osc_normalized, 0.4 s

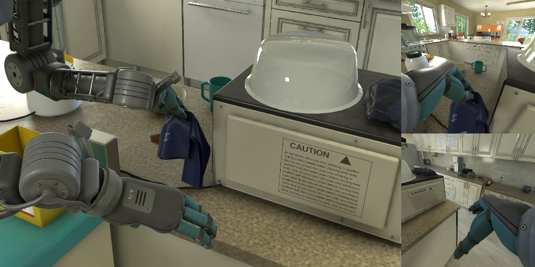R 559 -50 1182, -6 49 -87, 95 30 10, 96, tips 15 -12 123, 21 106 124, 4 106 125, -13 107 122. L 316 373 1116, 33 50 -80, 69 -71 -15, 0, tips 14 -38 125, 22 -51 126, 3 -49 127, -13 -47 121. Camera 903 -564 1699, -43 75 -50, 87 50 0

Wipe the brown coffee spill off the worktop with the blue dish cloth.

[0.000, 0.000, 0.000, 0.000, 0.000, 0.000, -1.00, 0.000, 0.000, 0.000, 0.000, 0.000, 0.000, 0.000, 0.000, 0.000, 0.000, 0.000, 0.000, -0.502, 0.298, -0.013, -0.052, -0.041, 0.321, 1.00, -0.024, 0.113, 0.088, 0.009, -0.069, 0.044, -0.007, -0.039, 0.020, 0.000, 0.000, 0.000]
